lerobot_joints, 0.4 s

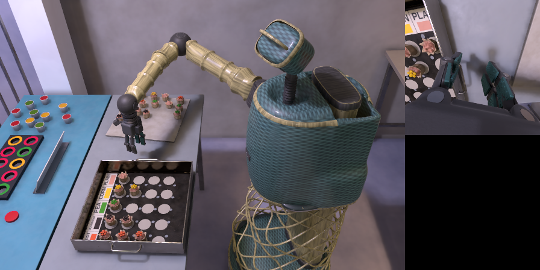R joints 109 56 73 116 99 83 -83, 663 -242 115, 1 1 -100, -63 -78 -1, 54. Torso joints 547. Base. Camera 530 1080 1261, -10 -75 -65, -98 18 -5
{"j1.pos": 109.0, "j2.pos": 55.7, "j3.pos": 72.6, "j4.pos": 115.9, "j5.pos": 98.8, "j6.pos": 83.3, "j7.pos": -83.0, "grip.pos": 48, "t1.pos": 546.5, "forward.pos": 0.0, "left.pos": 0.0, "turn_left.pos": 0.0}

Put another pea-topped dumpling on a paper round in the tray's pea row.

{"j1.pos": 111.9, "j2.pos": 66.0, "j3.pos": 70.6, "j4.pos": 122.2, "j5.pos": 97.6, "j6.pos": 85.3, "j7.pos": -68.5, "grip.pos": 48, "t1.pos": 546.1, "forward.pos": -0.1, "left.pos": 0.0, "turn_left.pos": 0.0}
